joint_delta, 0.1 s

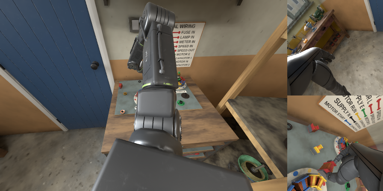R joints -15 128 -49 91 103 -57 105, 199 -690 975, -23 12 -97, -50 -87 1, 14, tips 13 21 104, 13 58 105, 6 37 53, -8 35 47, -18 35 43. L joints -30 128 25 121 78 -44 66, 504 262 1066, 0 0 -100, -100 0 0, 81, tips 13 10 103, 18 -89 104, 3 -90 105, -11 -90 102, -24 -88 86. Torso joints 731. Base. Head -75 43. Camera 74 -81 1406, 19 -71 -68, -97 -26 0

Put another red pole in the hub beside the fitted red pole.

R454508589500581397594486t501508499i501492499m500500500r500500500l500500500 L500499500500500500500500 B500500500 E500500
